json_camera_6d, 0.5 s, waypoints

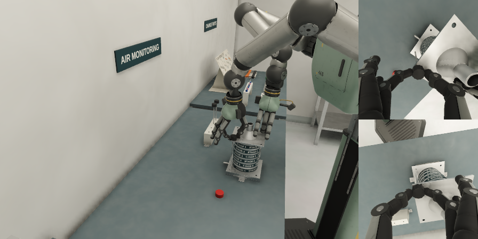R 359 35 1058, -7 91 40, -42 34 -84, 19, tips 0 -19 144, 23 78 145, 0 18 147, -23 78 145. L 217 64 1002, 9 88 46, 98 -16 12, 19, tips 0 20 145, 23 -80 145, 0 -17 146, -23 -80 145. Base. Camera 681, -1 -90 -43
{"right": {"position": [0.359, 0.035, 1.058], "rotation": [0.903, 0.227, -0.364, -0.424, 0.341, -0.839], "gripper": 0.019, "thumb": [0.000, -0.019, 0.144], "index": [0.023, 0.078, 0.145], "middle": [0.000, 0.018, 0.147], "ring": [-0.023, 0.078, 0.145]}, "left": {"position": [0.217, 0.064, 1.002], "rotation": [-0.182, -0.439, 0.880, 0.979, -0.162, 0.121], "gripper": 0.019, "thumb": [0.000, 0.020, 0.145], "index": [0.023, -0.080, 0.145], "middle": [0.000, -0.017, 0.146], "ring": [-0.023, -0.080, 0.145]}, "base": [0.000, 0.000, 0.000]}

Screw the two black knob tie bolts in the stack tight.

{"right": {"position": [0.358, 0.034, 1.058], "rotation": [0.969, 0.155, -0.190, -0.235, 0.372, -0.898], "gripper": 0.021, "thumb": [0.000, -0.020, 0.144], "index": [0.023, 0.079, 0.145], "middle": [0.000, 0.019, 0.147], "ring": [-0.023, 0.079, 0.144]}, "left": {"position": [0.217, 0.060, 1.003], "rotation": [-0.374, -0.400, 0.837, 0.923, -0.248, 0.294], "gripper": 0.021, "thumb": [0.000, 0.021, 0.145], "index": [0.023, -0.080, 0.145], "middle": [0.000, -0.018, 0.146], "ring": [-0.023, -0.080, 0.145]}, "base": [0.000, 0.000, 0.000]}
